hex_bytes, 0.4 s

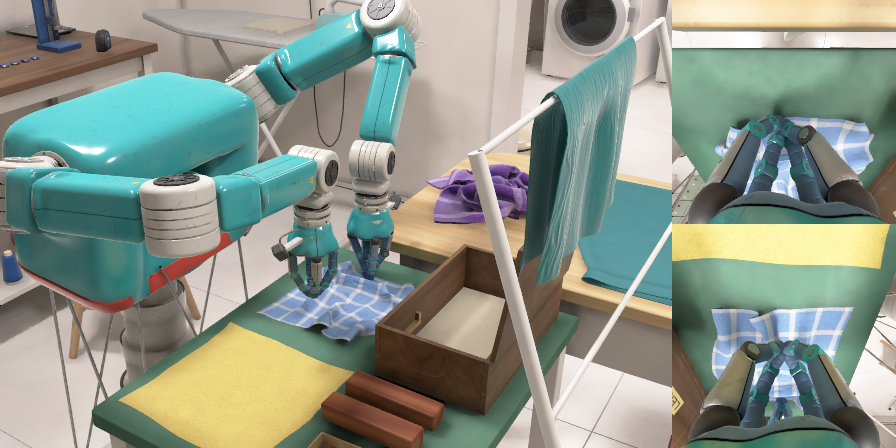R -46 675 1144, -1 100 -1, -20 0 98, 3, tips 0 -8 123, 6 0 124, 0 8 124, -6 0 123. L 54 721 1287, -1 100 -4, 98 2 20, 0, tips 0 2 124, 7 0 124, 0 -5 127, -6 0 128. Base. Camera 737, -1 44 90, 100 1 0

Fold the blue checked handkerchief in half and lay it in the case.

800800800800800800FDD8007A681385F80082A80086E8287A580082E8428467FE800800800FFF800800800800800800800800800800800800800800800
